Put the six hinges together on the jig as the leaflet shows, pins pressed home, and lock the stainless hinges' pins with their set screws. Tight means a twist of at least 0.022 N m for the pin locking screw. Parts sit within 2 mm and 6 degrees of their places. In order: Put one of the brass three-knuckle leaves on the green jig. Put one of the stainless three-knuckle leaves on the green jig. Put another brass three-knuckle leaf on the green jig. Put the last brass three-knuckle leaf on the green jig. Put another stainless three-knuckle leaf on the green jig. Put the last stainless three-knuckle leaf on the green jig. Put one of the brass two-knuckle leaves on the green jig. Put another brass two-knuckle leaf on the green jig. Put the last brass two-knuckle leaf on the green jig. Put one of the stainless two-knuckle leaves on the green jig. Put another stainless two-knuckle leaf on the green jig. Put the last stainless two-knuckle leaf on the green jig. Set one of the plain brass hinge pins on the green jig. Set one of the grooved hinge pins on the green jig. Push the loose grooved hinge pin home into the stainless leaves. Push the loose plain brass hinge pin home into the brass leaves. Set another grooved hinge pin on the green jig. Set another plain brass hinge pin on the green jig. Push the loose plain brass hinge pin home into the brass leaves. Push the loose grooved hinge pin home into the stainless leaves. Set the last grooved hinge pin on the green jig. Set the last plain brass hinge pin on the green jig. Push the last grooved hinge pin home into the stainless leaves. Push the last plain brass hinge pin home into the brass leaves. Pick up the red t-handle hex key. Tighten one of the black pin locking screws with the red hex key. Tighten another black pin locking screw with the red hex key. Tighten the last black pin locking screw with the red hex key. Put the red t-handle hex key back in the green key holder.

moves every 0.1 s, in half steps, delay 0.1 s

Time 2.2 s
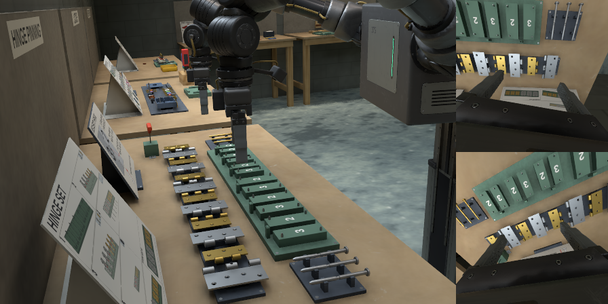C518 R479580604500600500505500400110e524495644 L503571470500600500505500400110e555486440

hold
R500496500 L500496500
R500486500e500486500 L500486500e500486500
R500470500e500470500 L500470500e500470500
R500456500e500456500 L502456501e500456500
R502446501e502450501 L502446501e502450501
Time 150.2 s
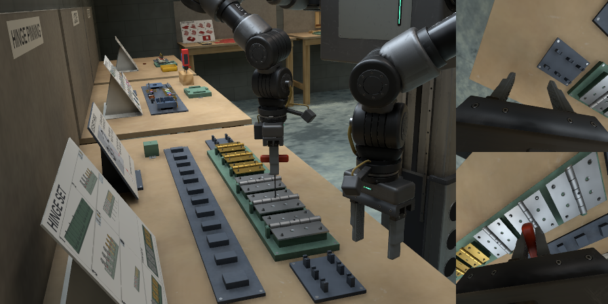C518 R524602520500600500487500401015e487492548 L558605432500600500445500584066e602500408

R500502500498612499500e492518509 Le501500498
R500502500497618501500
R500502500500618500500
R500502500500618500500
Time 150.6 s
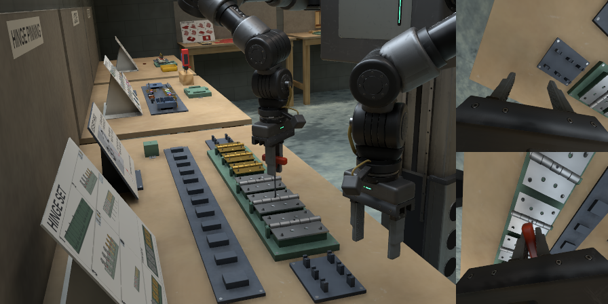C518 R524602520500600500428500431015e485495550 L558605432500600500445500584066e602500408

R500502500500620500500
R499502502500620500500e494518508
R499502502500620500500e496508505 Le497494501
R500502500500618500500
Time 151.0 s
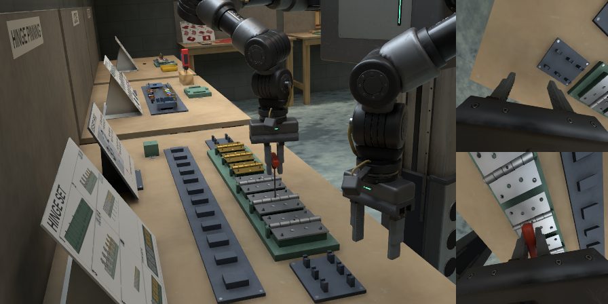C518 R523602520500600500400500505015e484499552 L558605432500600500445500584066e602500408

R500502500500618500500
R500502500500618500500
R500502500497616501500
R500502500499616502500
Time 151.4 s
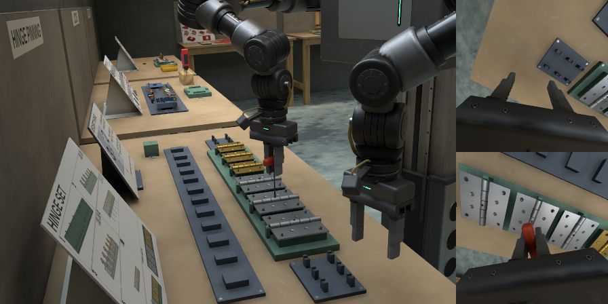C518 R523603520500600500436500577015e483502554 L558605432500600500445500584066e601500408

R500502500500618500500
R500500500500618500500
R500500500500618500500e497514507
R500500500500618500500e500500500
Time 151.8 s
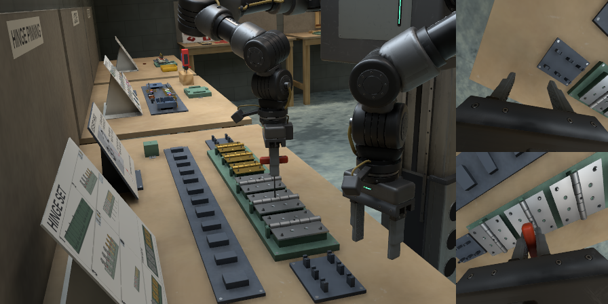C518 R523603520500600500511500599015e482507555 L558605432500600500445500584066e601500408

R500500500500618500500e502492496
R500500500500610500500
R500500500500572500500
R500500500500532500500
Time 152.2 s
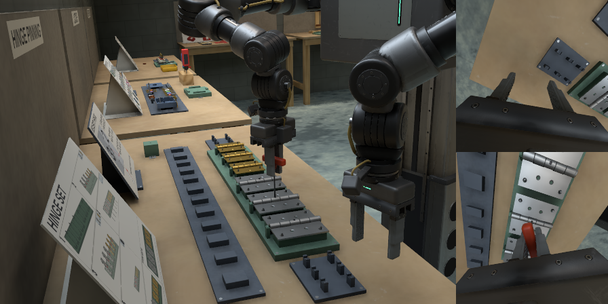C518 R523603520500600500579500562015e482507555 L558605432500600500445500584066e601499408

hold
hold
hold
R499498502500484500500e502490496
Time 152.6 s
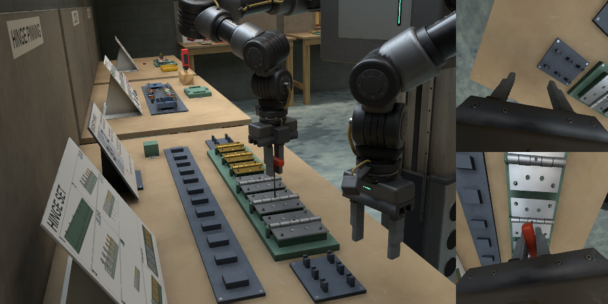C518 R523603520500600500587500550015e482508556 L558605432500600500445500584066e601499408

R499498502500470500500
R500492500500474500500
R502488501500482500500
R502490501500454500500
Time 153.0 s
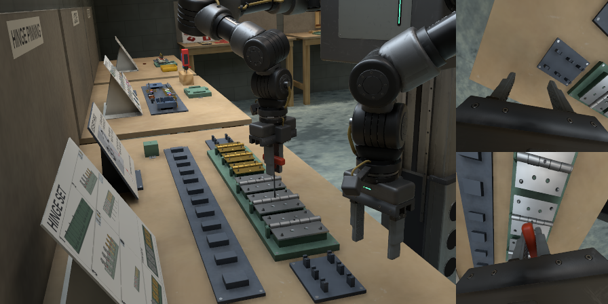C518 R523602520500600500578500562015e482506555 L558605432500600500445500584066e601500408

R499496502500414500500
R500498500500390500500e503480493
R500500500500386500500
R500500500500386500500
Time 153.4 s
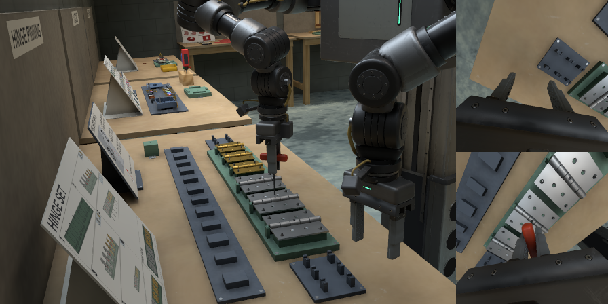C518 R523601520500600500531500595015e483503555 L558605432500600500445500584066e601499408

R500500500500386500500
R500498500500384500500
R502500501500384500500e505476489
R500500500500384500500
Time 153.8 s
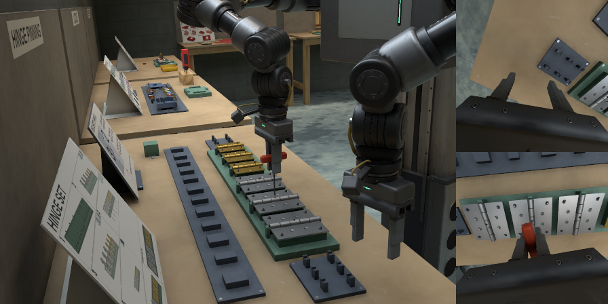C518 R523601520500600500454500589015e483501553 L558605432500600500445500584066e601499408

R500498500500384500500
R500498500500384500500
R500500500500384500500e506480492
R500500500500384500500
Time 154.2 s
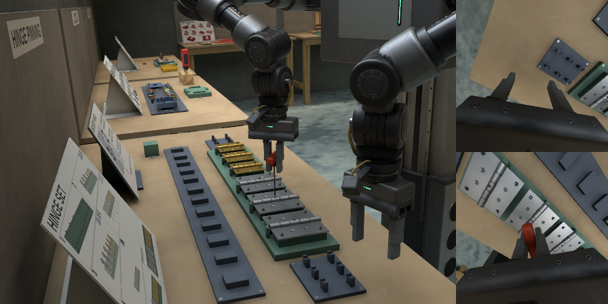C518 R523601520499600500404499528015e484497551 L558605432500600500445500584066e601499408

R502500501500386500500
R502498501501384498500
R499500502500392500500e508480491
R500502500500430500500
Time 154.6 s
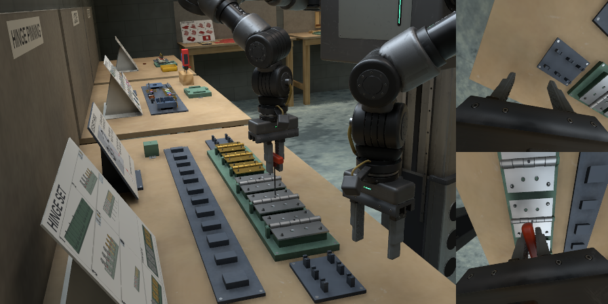C518 R524601520500600500412500452015e486493550 L558605432500600500445500584066e601500408

R500504500500472500500
R500508500
R499510502500508500500
R500506500500542500500
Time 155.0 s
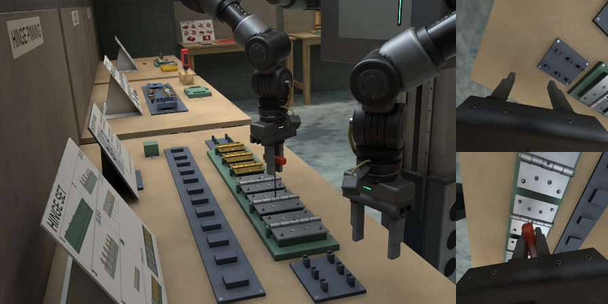C518 R524602520500600500424500435015e487492548 L558605432500600500445500584066e601499408

R500502500500580500500
R500502500500602500500
R499502502500606500500
R499504502500610500500
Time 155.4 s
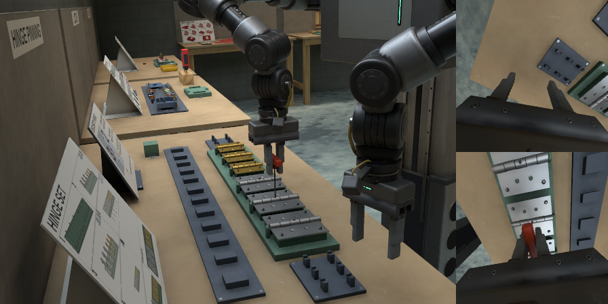C518 R524602520500600500402500482015e486495550 L558605432500600500445500584066e601499408

R499504502500610500500e495518507
R499502502500610500500
R500502500500608500500
R500502500500610500500
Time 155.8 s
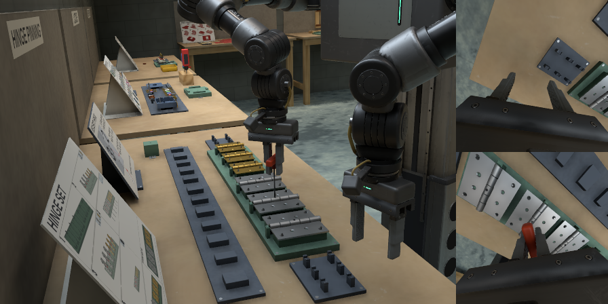C518 R523602520500600499415500553015e484498552 L558605432500600500445500584066e601499408

R502502501500608500500e498518504
R502502501500608500500
R502502501501608498500
R502504501499608497500
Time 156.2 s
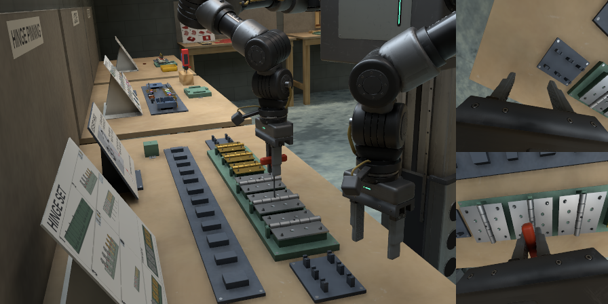C518 R523602520499600500474500596015e484502553 L558605432500600500445500584066e601500408

R499504502498608499500e496518509
R501502503500610500500
R502502501500608500500
R502502501500610500500
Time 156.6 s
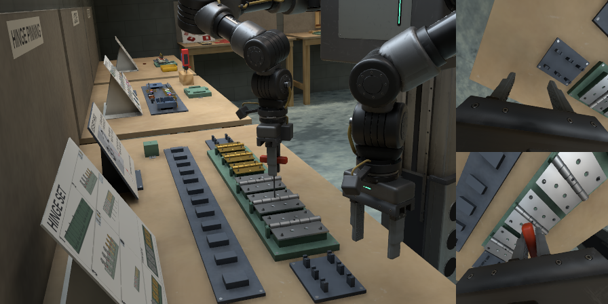C518 R523603520500600500545500589015e483505555 L558605432500600500445500584066e601500408

R500502500500600500500e498512505
R500502500500550500500
R500500500500500500500
R500494500500482500500
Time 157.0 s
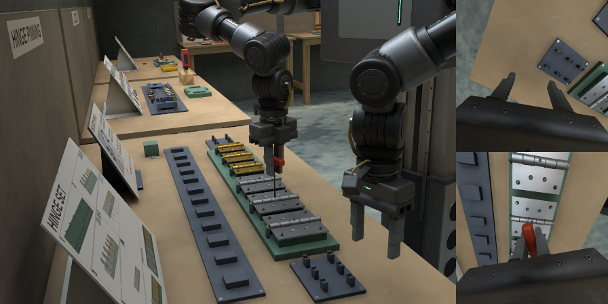C518 R523603520499600500583500556015e482508556 L558605432500600500445500584066e601499408

R500488500501482498500
R500488500500454500500
R500494500500416500500
R500498500500394500500
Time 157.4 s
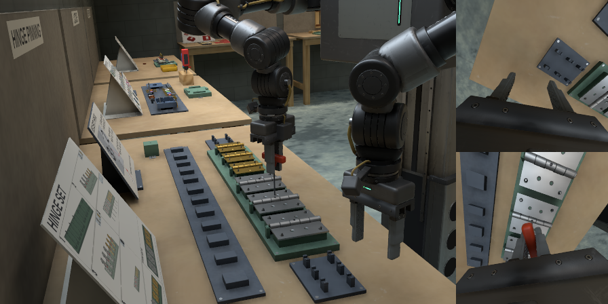C518 R523601520500600500566500575015e482506555 L558605432500600500445500584066e601499408

R500500500500388500500e503480493
R500500500500388500500
R500500500500386500500
R500498500500388500500
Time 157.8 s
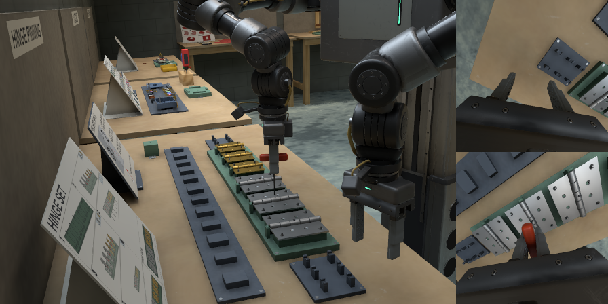C518 R523601520500600500496500600015e483503554 L558605432500600500445500584066e601500408

R502500501500388500500e506482492 Le498500499
R502500501500390500500
R500500500500390500500
R500498500500388500500
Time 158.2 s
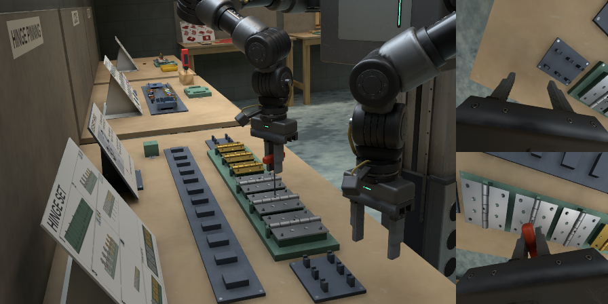C518 R524601520500600500427500568015e484499553 L558605432500600500445500584066e601500408

R499500502500388500500e506480492
R500500500500388500500
R500500500500388500500
R502500501500390500500
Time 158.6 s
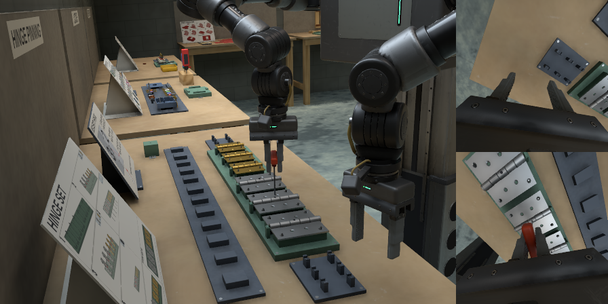C518 R524601520500600500400500498015e485496551 L558605432500600500445500584066e601499408

R499498502500388500500e508480491
R499498502500388500500
R500500500502388501500
R502500501500388500500
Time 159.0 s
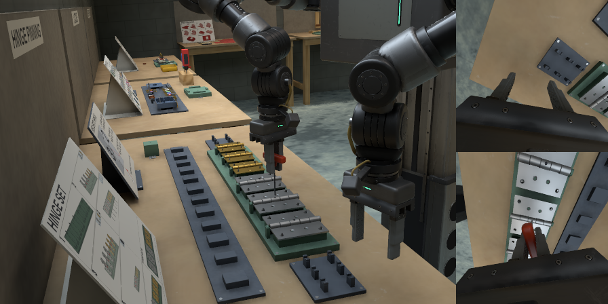C518 R523601520500600500429500429015e486492549 L558605432500600500445500584066e601499408

R500500500500388500500e500500500
R499498502500388500500
R499500502500396500500
R500500500500430500500
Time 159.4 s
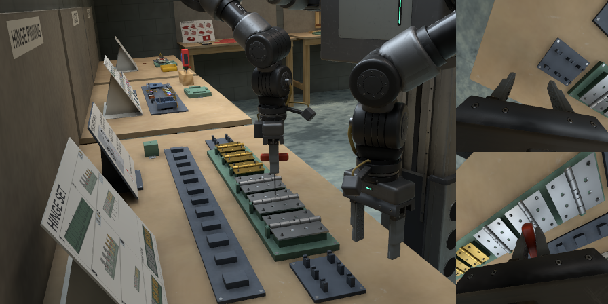C518 R524601520500600500499500400015e487491549 L558605432500600500445500584066e601499408

hold
hold
hold
R499500502500500500500
hold
